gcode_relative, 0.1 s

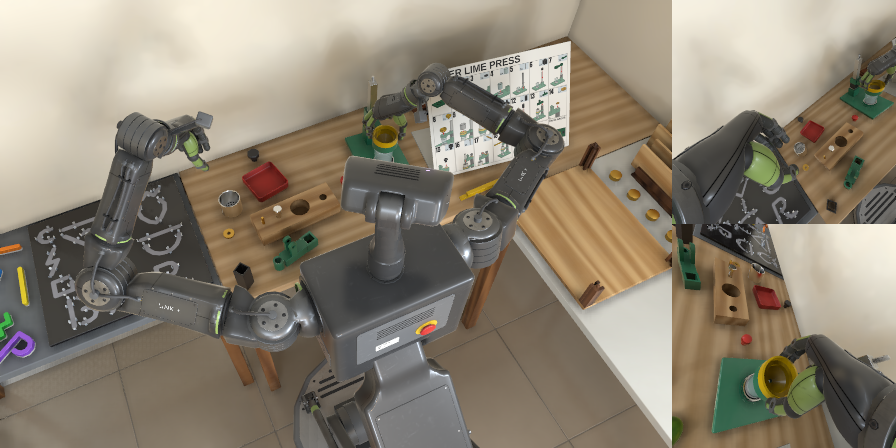R 506 -259 144, 1 0 -100, 57 82 1, 63, tips 16 8 125, 24 86 126, 6 86 125, -10 43 56, -22 42 51. L 398 225 411, -6 -25 -97, -96 26 -1, 35, tips 16 -21 125, 21 -72 125, 5 -72 125, -13 -72 122, -27 -75 109. Base. Camera -429 274 1309, 52 -21 -83, -41 -91 -3

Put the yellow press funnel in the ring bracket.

T1 G91 G1 X-0.4 Y-0.2 Z0.8 A0.0 B0.0 C0.0 S68.1
T1 M100 (thumb) 0.1 -2.2 0.0
T1 M100 (index) -0.1 2.2 0.0
T1 M100 (middle) 0.0 2.1 0.0
T2 G91 G1 X0.0 Y0.0 Z0.0 A0.0 B0.0 C0.0 S35.9
